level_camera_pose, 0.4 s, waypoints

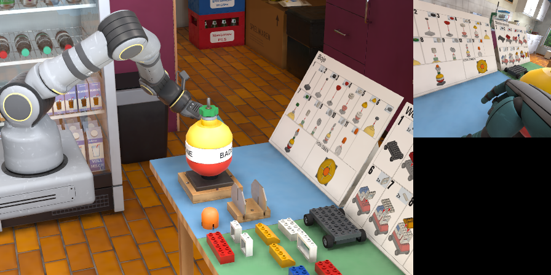R 15 697 1665, 38 83 41, 74 0 -67, 40, tips 12 3 104, 12 76 105, 6 36 63. Base. Camera 805, -1 40 92, 100 1 0
R504674666538583541574500433040t500500500i500500500m500500500 B500500500

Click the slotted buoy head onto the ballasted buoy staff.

R495686668543577548575500434040t500501500
